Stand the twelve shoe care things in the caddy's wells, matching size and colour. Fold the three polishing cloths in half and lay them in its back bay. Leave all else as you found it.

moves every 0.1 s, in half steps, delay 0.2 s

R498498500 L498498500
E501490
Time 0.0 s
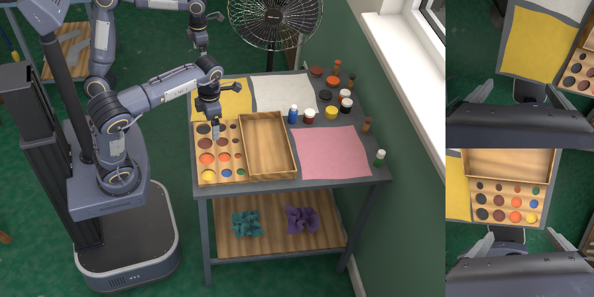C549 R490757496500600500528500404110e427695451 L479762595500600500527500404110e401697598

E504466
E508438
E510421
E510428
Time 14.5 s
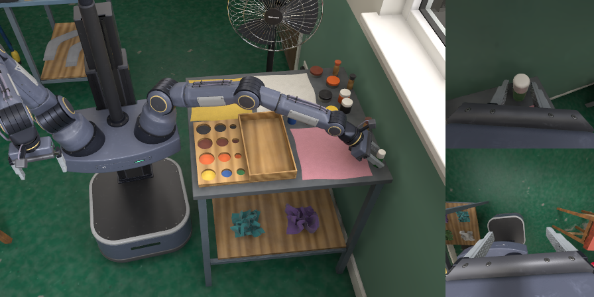C549 R366756449500600500403500478110e324695515 L643800494578558477471500404045e523750529

L498496502500500500496
L498498502500500500496
L498496500500500500496
L498498500500500500496
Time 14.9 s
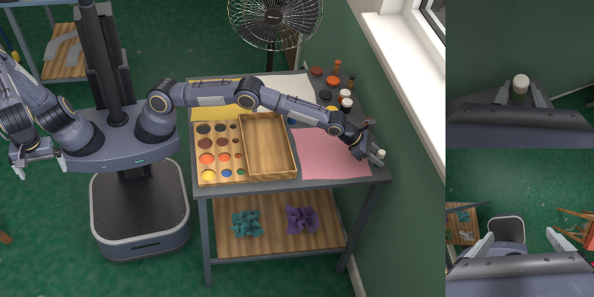C549 R366756449500600500403500478110e324695515 L643800494578558477471500404037e523749529

L496498501498500500496
L496498502498500500496
L498496502500500500496
L498496502500500500496
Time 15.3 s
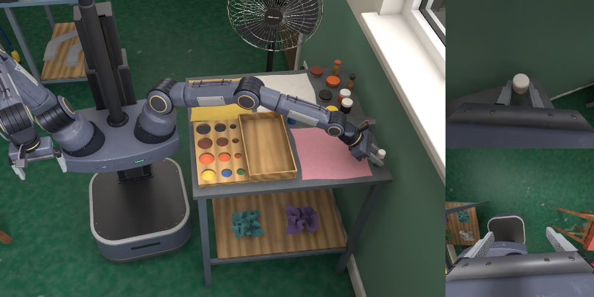C549 R366756449500600500403500478110e324695515 L643800493578558477471500404029e523749529

L498496500
L498496502500500500496
hold
hold
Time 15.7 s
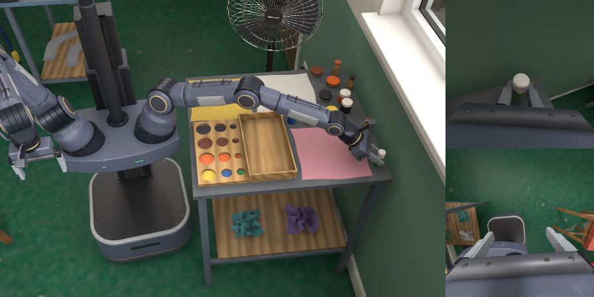C549 R366756449500600500403500478110e324695515 L643800493578558476471500404027e523749529

hold
L492478501
L484458502
L468440502500498498500
L452438500500496500500
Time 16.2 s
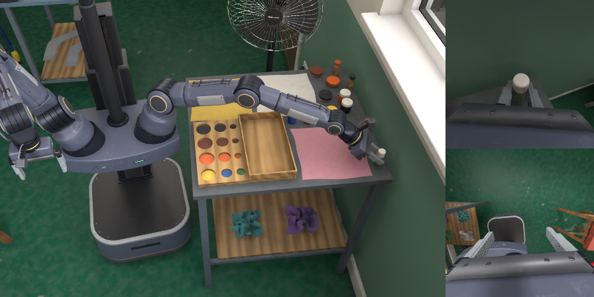C549 R366756449500600500403500478110e324695515 L642798494578558476471500404027e523748529

L429448495500492500500
L410470491500488500500
L404480490502486500500
L404480492502486500500
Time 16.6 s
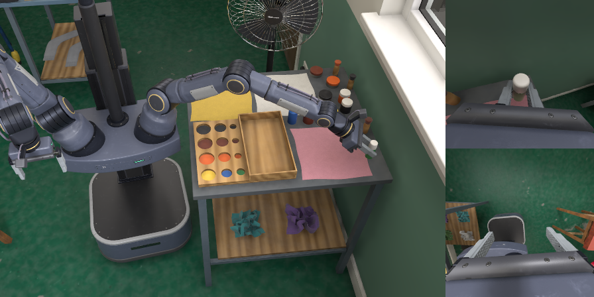C549 R366756449500600500403500478110e324695515 L630787493579558480475500403027e514731528

L402480492500486500500
L402480492500486502500
L402482490500484500500
L400484489500484500500
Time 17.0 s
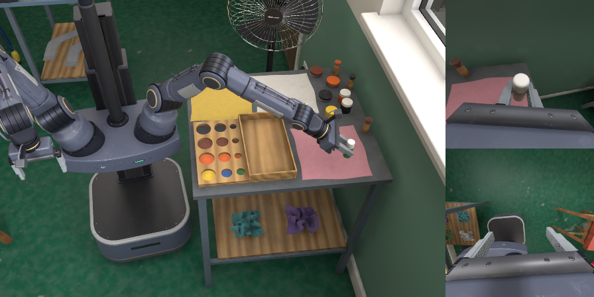C549 R366756449500600500403500478110e324695515 L609783491581558488485500401027e496716517

L402484488500486500500
L400486491500488500500
L402488490502492500500
L402490488502494500500
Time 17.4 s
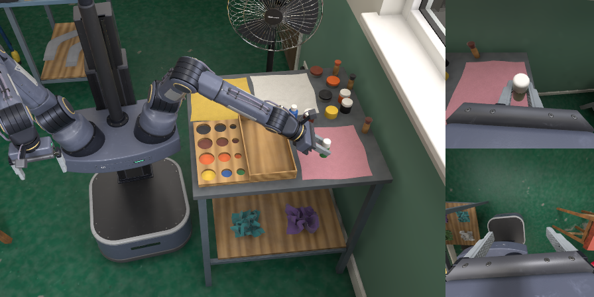C549 R366756449500600500403500478110e324695515 L588780490581558496495499400027e475710506

L400494489500494498500
L402496490500494498500
L400498489502494500500
L402498488502494500500
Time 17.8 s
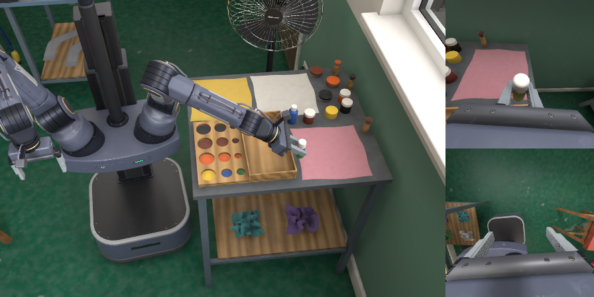C549 R366756449500600500403500478110e324695515 L567779488582558500500499400027e453709501

L400500489500494500500
L400500491
L402500492500496500500
L400500491502494500500
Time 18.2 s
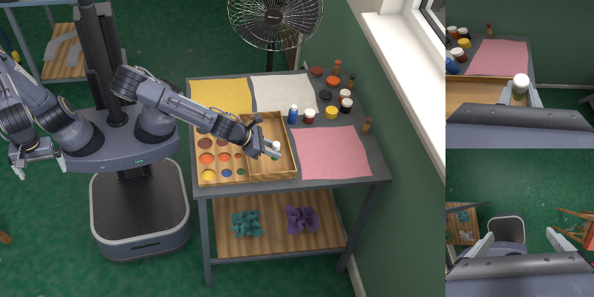C549 R366756449500600500403500478110e324695515 L545779487582558503504500400027e431711499

L404506490502494500500
L410518491500494500500
L441542494
L473560497
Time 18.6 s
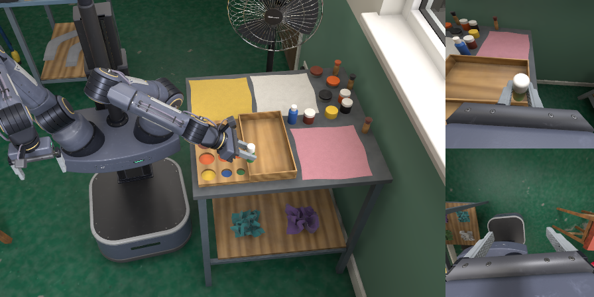C549 R366756449500600501403500478110e324695515 L524780485582557506508500400027e409717503

L494558499
L500542502
L500522502
L500508502
